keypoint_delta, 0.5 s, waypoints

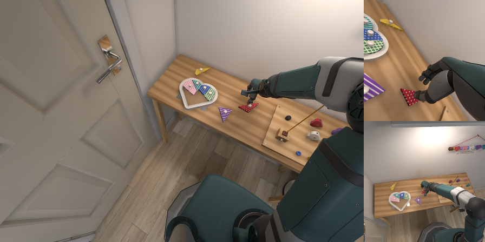R 306 619 442, -1 100 -4, 21 4 98, 27, tips 15 26 125, 24 67 126, 6 67 126. Camera 689, 0 89 46, 100 0 0

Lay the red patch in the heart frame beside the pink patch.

R518522493499499495502500504t500500500i501501500m500500500
